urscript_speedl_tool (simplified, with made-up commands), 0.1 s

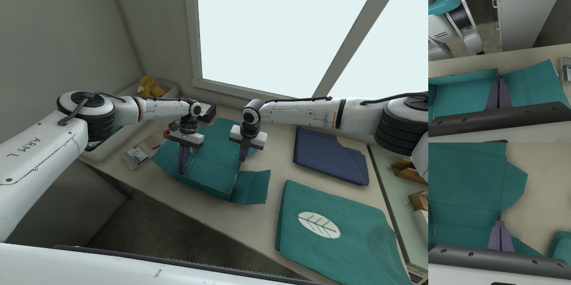R 127 526 370, 2 100 3, 92 0 -38, 2. L -138 531 317, -21 84 -50, -92 0 38, 2. Base. Head 7 49. Camera 580, 0 75 66, 100 0 0

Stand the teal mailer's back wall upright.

right: speedl(in_tool([-0.061, 0.000, -0.039, -0.03, 1.11, 0.01]), a=5)
right: rq_move(255)
left: speedl(in_tool([0.000, 0.000, 0.000, 0.00, 0.00, 0.00]), a=5)
left: rq_move(254)
set_base([0.000, 0.000, 0.00])
set_head([0.00, 0.00])
